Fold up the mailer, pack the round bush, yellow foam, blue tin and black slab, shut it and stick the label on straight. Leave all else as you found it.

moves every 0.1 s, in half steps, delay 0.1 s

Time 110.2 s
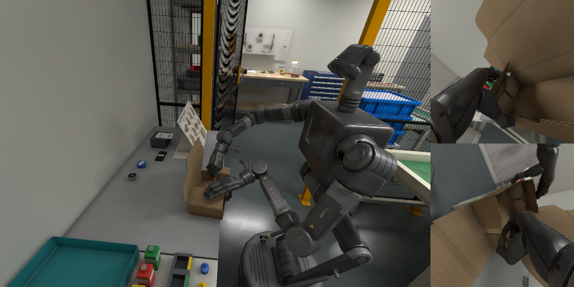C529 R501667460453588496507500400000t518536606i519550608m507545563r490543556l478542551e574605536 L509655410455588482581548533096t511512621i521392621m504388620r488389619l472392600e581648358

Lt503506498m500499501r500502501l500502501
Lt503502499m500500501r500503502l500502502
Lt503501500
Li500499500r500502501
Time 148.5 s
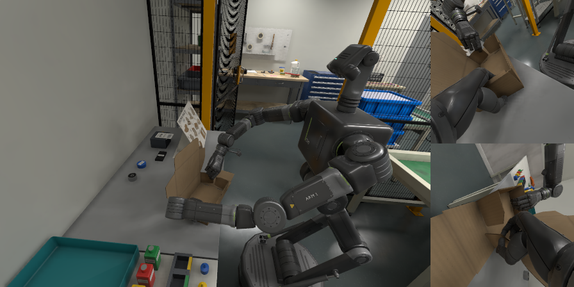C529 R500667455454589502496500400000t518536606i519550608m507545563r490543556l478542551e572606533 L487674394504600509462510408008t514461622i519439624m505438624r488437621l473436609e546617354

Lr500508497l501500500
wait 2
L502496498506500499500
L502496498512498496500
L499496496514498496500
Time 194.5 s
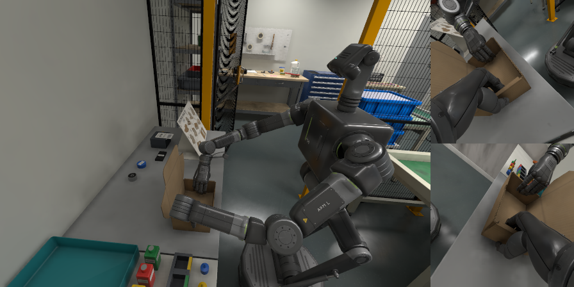C529 R494674438500600500482500402013t515532622i520559623m504561623r488563620l472564609e559617505 L486667384500600500485500401004t515468624i521449625m504449625r488450622l473451609e552620340

Rt501503499
Rt501498500i500505501m500505501r500504500l500506500 Lt501473490i499510496m501507497r501504498
R502494500500494500500t501489502i501513502m500512502r500511501l500512500 L502494502500496500500t500490498i500504499m500502499r500501499
R502488500500488500500t501481502i501518502m500517502r500515501l500515500 L502490502500492500500t500501500i500499500m500499500r500499500l500499500
R498476500500486500500i501515501r500512501l500512500 L500482500500490500500i500499500r500499500
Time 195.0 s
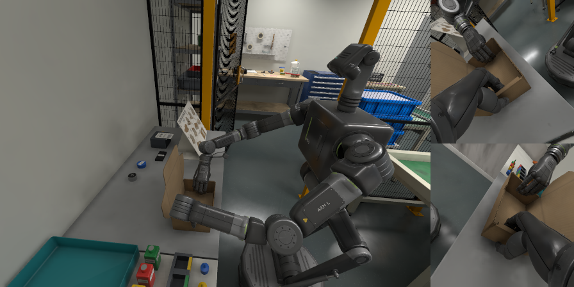C529 R494674438500600500483500401021t516529623i520564624m504566624r487568621l472570609e559617505 L486667384500600500486500401005t515468624i521448625m505449626r488450622l473451609e552620340

R496462501500490500500t499492500 L502474500500490500500t500501499i500498499m500498499r500498500l500498500
R490444501t499498500 L502458500502490500500t500501500i500498500m500498500r500497500l500498500
R488432502498502500500m500501500 L503446495506490499500t500504499i500493500m500493500r500493500l500494500
R492430511494506501500i500501500 L507446479516490500500t500509499i500487500m500486500r500483500l500480500
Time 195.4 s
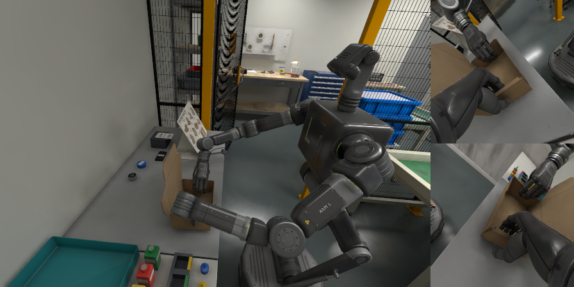C529 R492666438500600500490500400050t515514624i521578625m504579625r487579622l472582609e556612505 L486661384500600500493500400010t515471624i521446625m504446625r487447622l473448609e553619337

R499438520486508502500 L510454460526492500500t500513500i500483501m500484500r500480500l501474499
R507456533474506504500 L509454448526498498500t500515500i500481500m500482500r500480500l500478500
R512476541464504505500 L501448451518504499500t500509500i500487500m500486500l500487500
R510494543458500506500 L498462470t500503500r500493500l499494500
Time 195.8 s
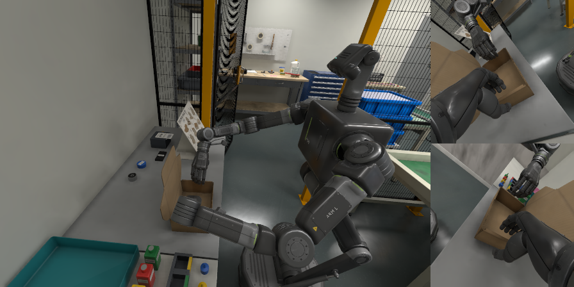C529 R492655442498599488486488402050t515514624i521579625m504579625r487579622l472582609e561614513 L487651376500599515496515401044t515485624i521425625m504427625r487424622l473422609e556618331

R505506536460496504500 L499482490502504500500i500497500
R501508522472496502500
hold
hold
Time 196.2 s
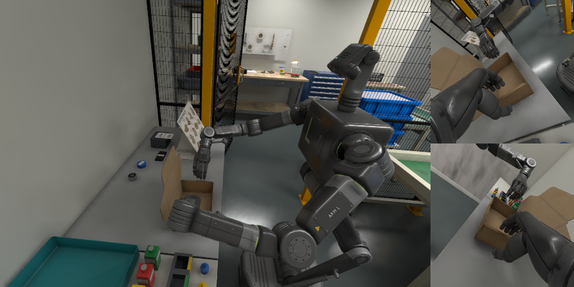C529 R493656447496594466488466407050t515514624i521579625m504579625r487579622l472582609e566619515 L486648374501599517494517402051t515486624i521421625m504421625r487420622l472418609e555617330

Lt500499500
hold
hold
hold
R502500502 L502498502
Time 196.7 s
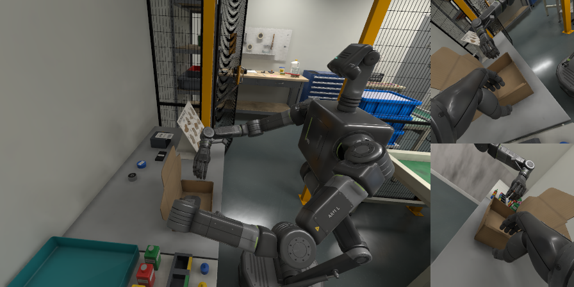C529 R493656447496594466488466407050t515514624i521579625m504579625r487579622l472582609e565619515 L486648374501599517494517402050t515486624i521421625m504421625r487420622l472418609e555617330

hold
R504498501 L502498502
hold
R502498502 L502498502
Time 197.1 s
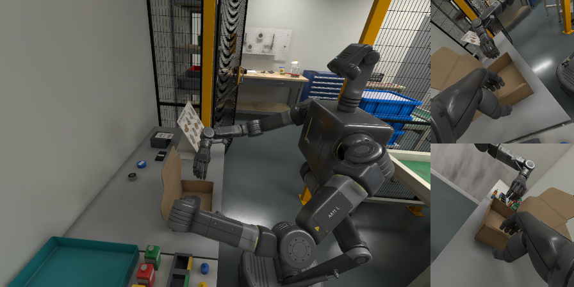C529 R493656447496594466488466407050t515514624i521579625m504579625r487579622l472582609e566619515 L486648374501599517494517402050t515486624i521421625m504421625r487420622l472418609e555617330

L502498502
R496500501500498500500
R488500498500494500500
R483504494500492500500
R485510494500492502500
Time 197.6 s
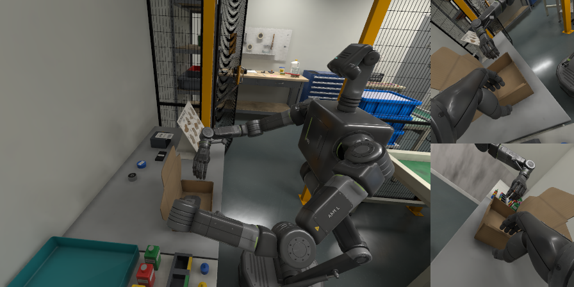C529 R492656447497594466490466407050t515514624i521579625m504579625r487579622l472582609e564618513 L486648374501599517494517402050t515486624i521421625m504421625r487420622l472418609e555617331

R494516499
R500516500
R502516502
R502520502
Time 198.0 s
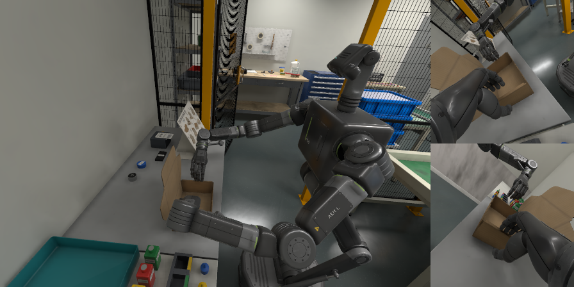C529 R490658446497594466493465406051t515514624i521579625m504580625r487579622l472582609e562618510 L486648374501599517494517402050t515486624i521421625m504421625r487420622l472418609e555617331

R502526502
R502530502
R502532502
Rm500497502
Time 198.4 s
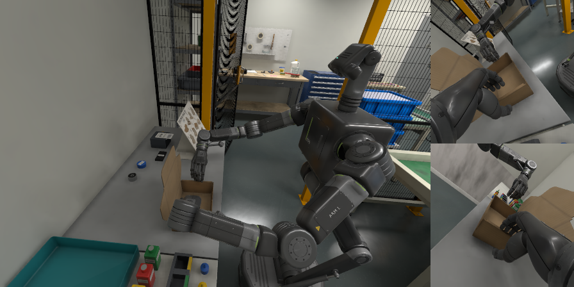C529 R489660446496593464494463407052t515514624i521581625m504582624r487579622l472582609e562619508 L487648374501599517494517402050t515486624i521421625m504421625r487420622l472418609e555617331

Ri501497500m500496502
hold
Ri500496501m500495503
R507526503i500496501m500494503e498498502
R507512503
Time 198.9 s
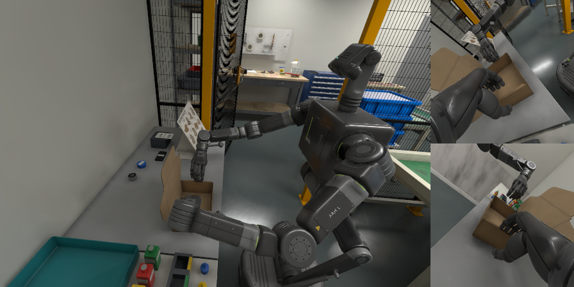C529 R489660446496593463494462408052t515514624i521581625m504582625r487579622l472582609e562619508 L487648374501599517494517402050t515486624i521421625m504421625r487420622l472418609e555617331

R507496503i500496500m500494502
R504478501511500494500
R504460499516500496500m500494500
R504442497526500498500i500501500
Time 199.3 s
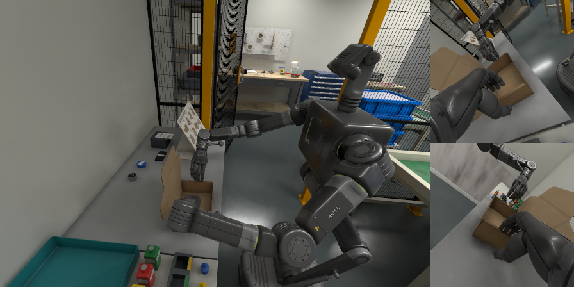C529 R489658446497594465493465407049t515514624i521577626m504579627r487579622l472582609e562617510 L486648374501599517494517402050t515486624i521421625m504421625r487420622l472418609e555617331

R506438497532500497500m500502498
R504456497524500499500i500502500m500504499
R502480500m500504499
hold
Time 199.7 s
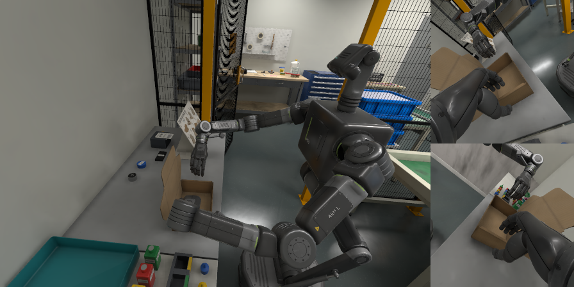C529 R490648446499598482493482402049t515514624i521578626m504577626r487579622l472582609e558610512 L486648374501599517494517402050t515486624i521421625m504421625r487420622l472418609e555617330

hold
hold
R514488530502516498500 L535464503494494501500
R527478559504530497500 L568432506488488500500
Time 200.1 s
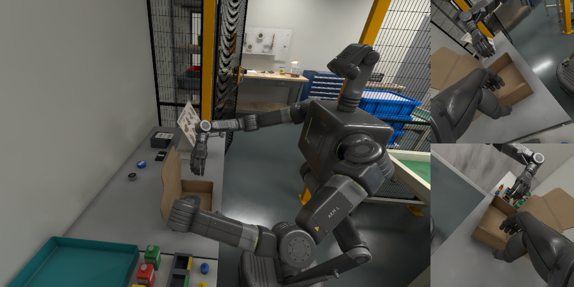C529 R490648446499598483492483402050t515514624i521579626m504579625r487579622l472582609e558610512 L486648374501599517494517402050t515486624i521421625m504421625r487420622l472418609e555617331

R538472581504540497500e560490594 L590412507482484501500
R540470579502540498500 L592410509482484499500
R538472581503542495500 L588412507484486498500
R534474578503542495500 L582418506486486498500
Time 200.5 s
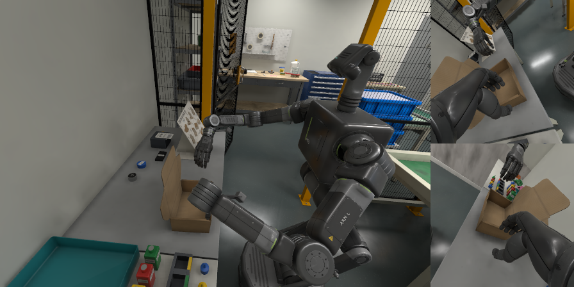C529 R495644459497599486470485406050t515514624i521579626m504579625r487579622l472582609e568608527 L501634375499600507503507400050t515486624i521421625m504421625r487420622l472418609e563618321

R534474578503542495500 L553446502490490497500
R535474576503540495500 L524476501
R535472578503540495500
R536472578503540495500 L502498500
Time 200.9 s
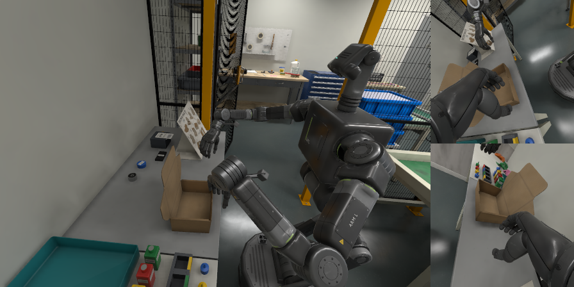C529 R503638476496599489442489419050t515514624i521579626m504579625r487579622l472582609e584603543 L511623375500600500510500401050t515486624i521421625m504421625r487420622l472418609e565615316

R536472578503542495500
R535472576505542495500
R535472576505542495500
R535472576505540495500
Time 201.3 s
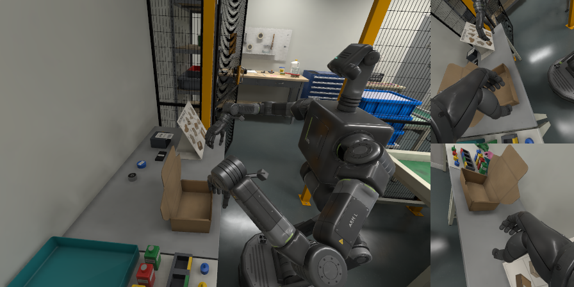C529 R509633491496600493421493439050t515514624i521579626m504579625r487579622l472582609e596596552 L512623376500600500510500400050t515486624i521421625m504421625r487420622l472418609e565615316

R535472576503540495500
R536472578503540495500
R535474578503542495500
R534472578506540497500
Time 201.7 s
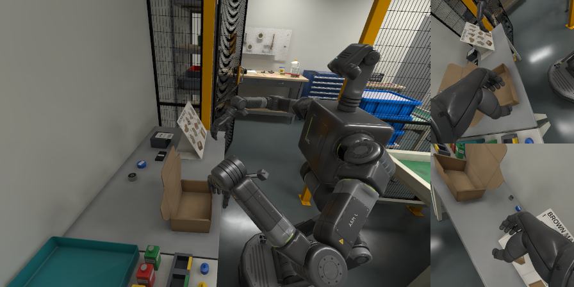C529 R515629505498600496409496459050t515514624i521579626m504579625r487579622l472582609e605589556 L512623376500600500510500400050t515486624i521421625m504421625r487420622l472418609e565615316

R535472576505540495500
R532474570503538495500
R521482547502526498500
hold
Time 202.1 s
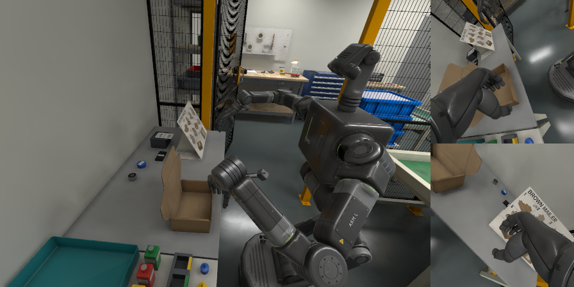C529 R522623521499600499401499488050t515514624i521579626m504579625r487579622l472582609e618579559 L512623376500600500510500400050t515486624i521421625m504421625r487420622l472418609e565615316

hold
hold
hold
hold
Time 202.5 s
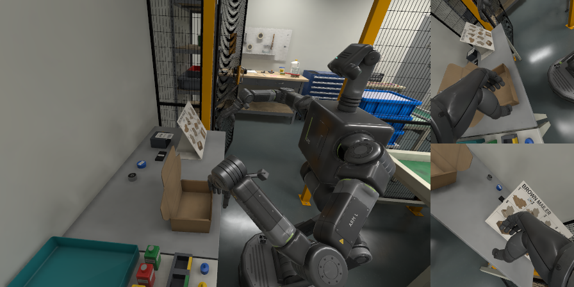C529 R522623523499600499401499490050t515514624i521579626m504579625r487579622l472582609e618579559 L512623376500600500510500400050t515486624i521421625m504421625r487420622l472418609e565615316

R502498498 L500498498
R501498496 L499498496
hold
hold
hold
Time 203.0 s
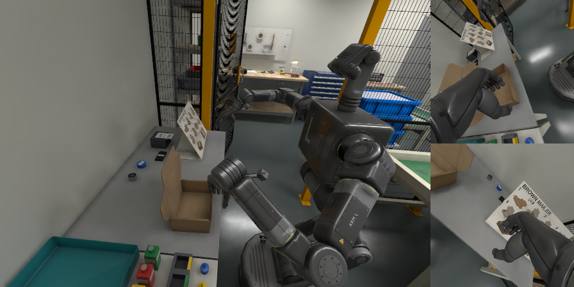C529 R523623522500600499401499490050t515514624i521579626m504579625r487579622l472582609e618579559 L511623375500600500510500400050t515486624i521421625m504421625r487420622l472418609e565615316

B501500501
B507500507
B518500520
B530500535
B542500548
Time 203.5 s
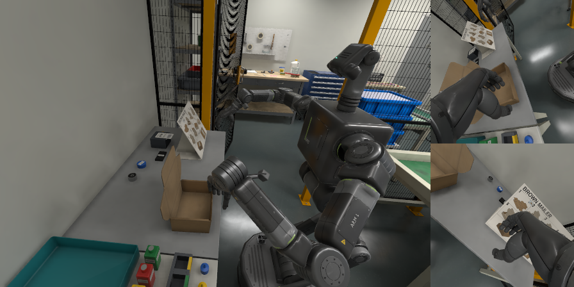C529 R516622519499600499401499486050t515514624i521579626m504579625r487579622l472582609e604579559 L510622371499600500514500401050t515486624i521421625m504421625r487420622l472418609e564615314

B551500557
R494500498502500498500 B558500564
B560501567
B560502567
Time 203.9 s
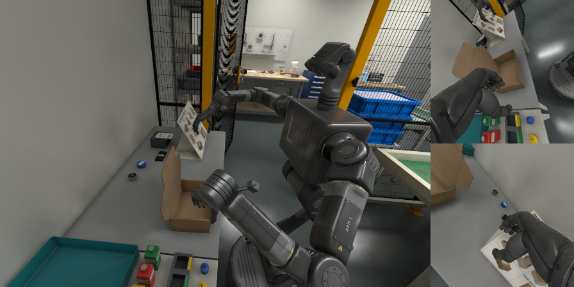C529 R483623504500600499404500472050t515514624i521579626m504579625r487579622l472582609e570579557 L498623357500600500528500404050t515486624i521421625m504421625r487420622l472418609e562615309

B555502563
B548501555
B539500545
B528500531
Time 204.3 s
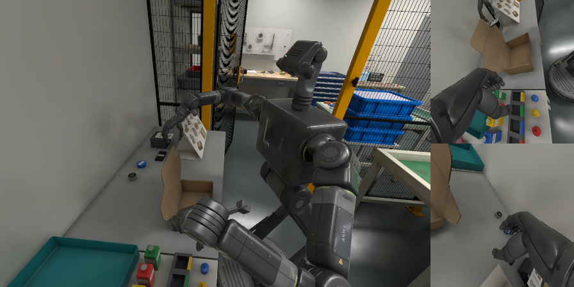C529 R447623477500600500411501455050t515514624i521579626m504579625r487579622l472582609e523579545 L488623335500600500545500410050t515486624i521421625m504421625r487420622l472418609e561615300

B515500516
hold
hold
hold
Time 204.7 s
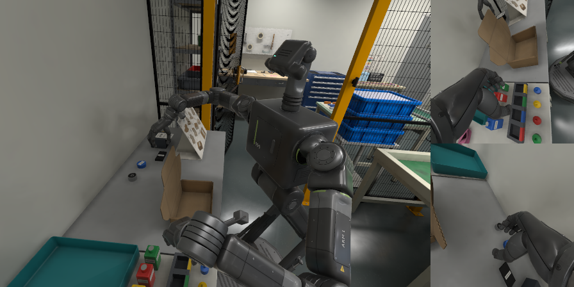C529 R436623467500600500414500450050t515514624i521579626m504579625r487579622l472582609e508579540 L487623328500600500550500413050t515486624i521421625m504421625r487420622l472418609e561615296

R497500497
hold
hold
hold
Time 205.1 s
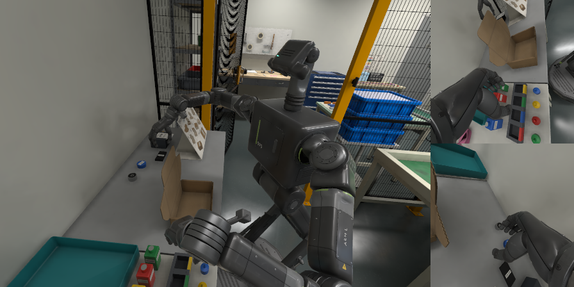C529 R437623467500600500413500450050t515514624i521579626m504579625r487579622l472582609e508579540 L487623329500600500550500413050t515486624i521421625m504421625r487420622l472418609e560615297

hold
R498502499500502500500i500501500r500501500
R464522494500514500500t500495500i500506500m500506500r500506500l500506500
R429548488500528500500t500490500i500511500m500511500r500511500l501507500
